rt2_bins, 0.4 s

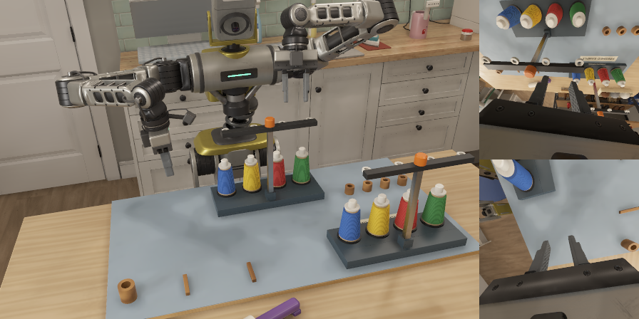R 399 -258 1076, 0 10 -99, 100 0 0, 36. L 370 97 1213, 41 -11 -90, 26 97 0, 40. Base. Camera 1401 -266 1652, -85 17 -50, 22 98 -4

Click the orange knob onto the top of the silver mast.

0 128 128 128 128 128 128 171 121 201 138 128 128 128 161 128 128 128
